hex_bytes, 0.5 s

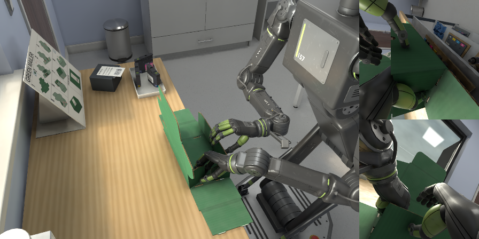R 127 752 707, -75 61 -25, -62 -78 -6, 53, tips 15 13 124, 21 81 125, 4 81 125, -12 82 122, -27 84 109. L 64 820 631, -64 74 -19, 30 1 -95, 0, tips 16 -39 124, 21 -54 126, 4 -51 124, -13 -47 121, -27 -48 109. Base. Camera 1641, -1 66 75, 100 1 0

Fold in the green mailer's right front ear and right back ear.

3288397778B3AAB73772C80F7F680A80080080080080080080080080080080080080B7FD8107FD7AF7F6FFF800800800800800800800800800800800800800800800800800800
